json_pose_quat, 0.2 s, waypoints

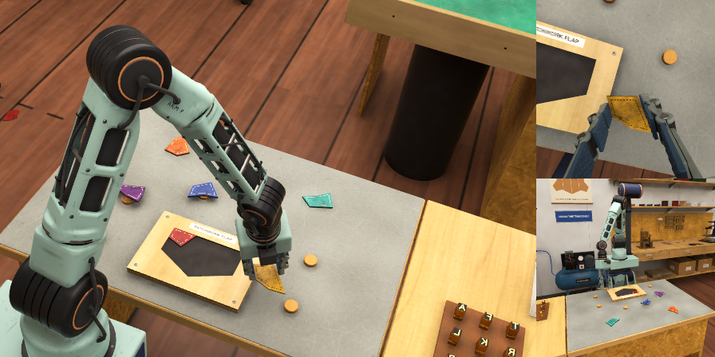R 374 -230 83, 27 -4 -96, 49 -85 17, 46. Base. Camera -469 -412 1209, 68 17 -71, 34 -94 10
{"arm": {"position": [0.374, -0.230, 0.083], "rotation": [0.053, 0.955, 0.265, 0.124], "gripper": 0.046}, "base": [0.000, 0.000, 0.000]}

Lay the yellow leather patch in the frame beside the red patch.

{"arm": {"position": [0.394, -0.174, 0.087], "rotation": [0.034, 0.910, 0.405, 0.083], "gripper": 0.041}}
